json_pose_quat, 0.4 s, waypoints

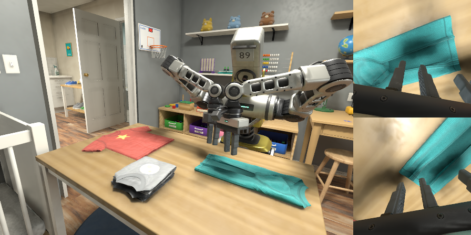R 358 -42 857, 24 7 -97, 51 84 18, 29. L 423 53 870, 7 7 -99, -54 -84 -10, 26. Base. Camera 1018 207 1143, -81 -53 -26, -55 84 2
{"right": {"position": [0.358, -0.042, 0.857], "rotation": [0.106, 0.275, 0.953, 0.066], "gripper": 0.029}, "left": {"position": [0.423, 0.053, 0.870], "rotation": [0.045, -0.958, 0.282, -0.021], "gripper": 0.026}, "base": [0.000, 0.000, 0.000]}

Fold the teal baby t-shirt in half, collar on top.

{"right": {"position": [0.357, -0.043, 0.850], "rotation": [0.061, 0.048, 0.995, 0.066]}, "left": {"position": [0.463, -0.029, 0.853], "rotation": [0.062, -0.996, 0.050, 0.048]}}
